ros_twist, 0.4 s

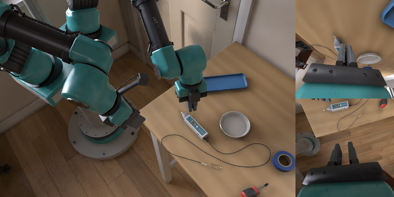R 672 -207 223, 34 30 -89, 90 -37 22, 21. L 729 -3 53, 16 -20 -97, 66 75 -5, 5. Camera 959 -420 842, -40 38 -83, 81 58 -12

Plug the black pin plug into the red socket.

right_twist: {linear: {x: 0.000, y: 0.000, z: 0.000}, angular: {x: 0.00, y: 0.00, z: 0.00}}
right_gripper: {position: 0.021}
left_twist: {linear: {x: -0.025, y: -0.033, z: -0.005}, angular: {x: 0.18, y: 0.18, z: 0.56}}
left_gripper: {position: 0.040}
